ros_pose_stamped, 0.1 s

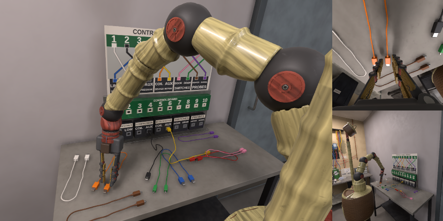R 498 388 45, -19 9 -98, -41 -91 0, 29. Base. Camera -116 371 612, 87 -28 -40, -27 -96 8
pose: {position: {x: 0.4983, y: 0.3883, z: 0.0450}, orientation: {x: -0.972, y: 0.209, z: 0.101, w: 0.022}}
gripper: {position: 0.0290}
base: {forward: 0.0000, left: 0.0000, turn_left: 0.000}

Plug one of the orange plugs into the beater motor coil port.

pose: {position: {x: 0.4981, y: 0.3876, z: 0.0328}, orientation: {x: -0.973, y: 0.207, z: 0.101, w: 0.024}}
